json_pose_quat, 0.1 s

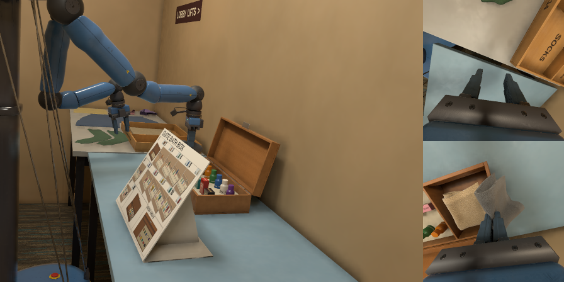R 628 13 952, 0 0 -100, 10 99 0, 8. L 370 330 936, 20 5 -98, 95 24 21, 48. Base. Camera 65 -1679 1344, 36 91 -20, 93 -34 11
{"right": {"position": [0.628, 0.013, 0.952], "rotation": [0.002, -0.051, -0.999, 0.001], "gripper": 0.008}, "left": {"position": [0.370, 0.330, 0.936], "rotation": [0.065, 0.611, 0.784, 0.081], "gripper": 0.048}, "base": [0.000, 0.000, 0.000]}

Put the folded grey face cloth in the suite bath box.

{"right": {"position": [0.629, -0.006, 0.942], "rotation": [-0.001, -0.057, -0.998, 0.001], "gripper": 0.006}}
